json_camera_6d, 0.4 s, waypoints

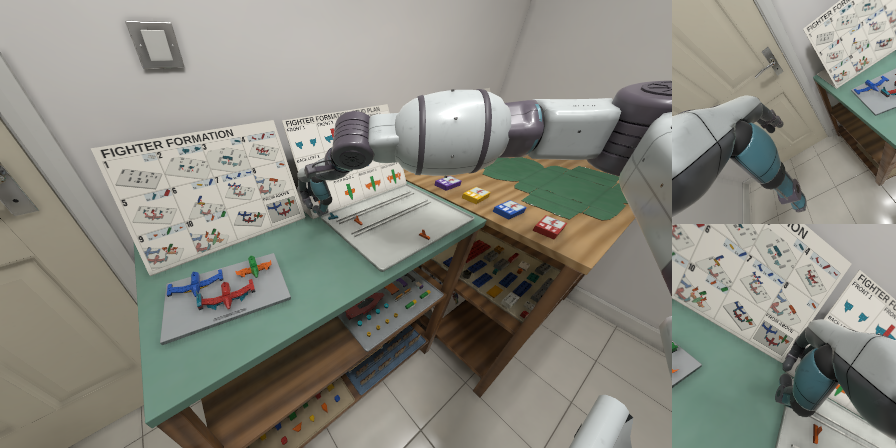R -59 -38 688, -4 79 61, -58 -52 63, 0, tips 24 44 133, 27 72 136, 9 54 93. L -489 153 139, 0 81 58, 55 49 -68, 119, tips 22 14 152, 30 -130 154, 6 -130 154. Base. Head -34 36. Camera 449, 0 -81 -58
{"right": {"position": [-0.059, -0.038, 0.688], "rotation": [-0.813, 0.332, -0.479, -0.582, -0.518, 0.627], "gripper": 0.000, "thumb": [0.024, 0.044, 0.133], "index": [0.027, 0.072, 0.136], "middle": [0.009, 0.054, 0.093]}, "left": {"position": [-0.489, 0.153, 0.139], "rotation": [0.832, -0.325, 0.449, 0.554, 0.486, -0.676], "gripper": 0.119, "thumb": [0.022, 0.014, 0.152], "index": [0.030, -0.130, 0.154], "middle": [0.006, -0.130, 0.154]}, "base": [0.000, 0.000, 0.000], "head": [-0.587, 0.623]}

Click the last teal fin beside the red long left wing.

{"right": {"position": [-0.004, -0.057, 0.748], "rotation": [-0.931, 0.216, -0.294, -0.364, -0.594, 0.717], "gripper": 0.000, "thumb": [0.024, 0.044, 0.134], "index": [0.027, 0.072, 0.136], "middle": [0.009, 0.054, 0.093]}, "left": {"position": [-0.490, 0.152, 0.140], "rotation": [0.832, -0.324, 0.449, 0.554, 0.485, -0.676], "gripper": 0.119, "thumb": [0.022, 0.014, 0.152], "index": [0.030, -0.130, 0.154], "middle": [0.006, -0.130, 0.154]}, "base": [0.000, 0.000, 0.000], "head": [-0.585, 0.624]}
